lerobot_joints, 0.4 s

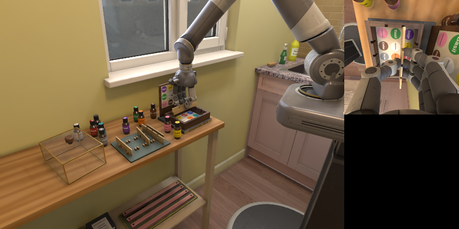R joints -16 33 -10 108 -6 46 6, 581 68 92, 1 -3 -100, 97 -24 2, 0, tips 0 -11 175, 30 10 178, 0 10 177, -30 10 177. Torso joints 817. Base. Camera 64 930 543, 51 -73 -45, -83 -56 -1
{"j1.pos": -16.2, "j2.pos": 33.1, "j3.pos": -9.8, "j4.pos": 107.7, "j5.pos": -5.9, "j6.pos": 45.5, "j7.pos": 5.8, "grip.pos": 0, "thumb_x.pos": 0.0, "thumb_y.pos": -11.4, "thumb_z.pos": 175.1, "index_x.pos": 30.3, "index_y.pos": 10.0, "index_z.pos": 177.5, "middle_x.pos": 0.0, "middle_y.pos": 9.7, "middle_z.pos": 177.5, "ring_x.pos": -30.3, "ring_y.pos": 9.9, "ring_z.pos": 177.5, "t1.pos": 816.9, "forward.pos": 0.0, "left.pos": 0.0, "turn_left.pos": 0.0}

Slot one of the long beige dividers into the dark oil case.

{"j1.pos": -17.4, "j2.pos": 34.7, "j3.pos": -10.3, "j4.pos": 107.2, "j5.pos": -6.5, "j6.pos": 45.1, "j7.pos": 7.3, "grip.pos": 0, "thumb_x.pos": 0.0, "thumb_y.pos": 5.5, "thumb_z.pos": 167.1, "index_x.pos": 30.3, "index_y.pos": 1.1, "index_z.pos": 173.8, "middle_x.pos": 0.0, "middle_y.pos": -0.2, "middle_z.pos": 173.5, "ring_x.pos": -30.3, "ring_y.pos": 1.0, "ring_z.pos": 173.7, "t1.pos": 816.9, "forward.pos": 0.0, "left.pos": 0.0, "turn_left.pos": 0.0}
